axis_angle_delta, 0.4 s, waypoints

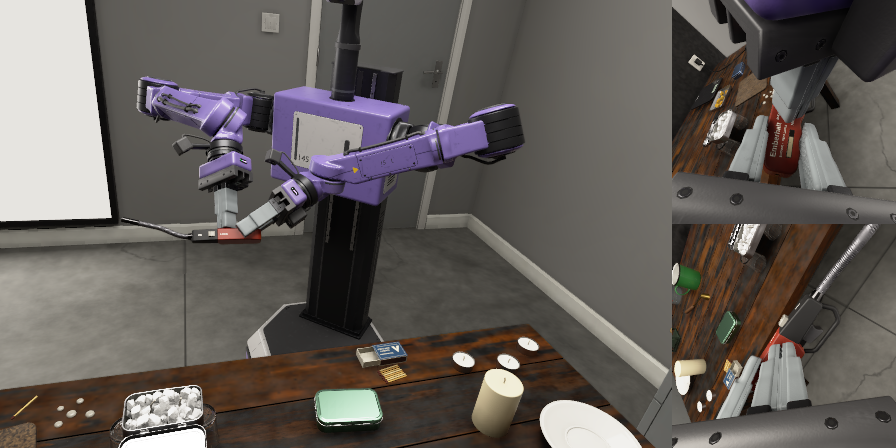R 580 26 174, 54 44 -72, 1 -85 -52, 1. L 568 56 162, 85 -37 -38, -52 -49 -69, 33. Camera 1187 487 553, -83 -34 -43, -42 90 10

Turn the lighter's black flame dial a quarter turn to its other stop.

right position: 0.0 -0.1 -0.1; rotation: -0.56 -0.43 0.71 6.4; gripper: 1.3
left position: 0.0 0.0 0.0; rotation: 0.37 -0.14 -0.92 0.2; gripper: 0.1
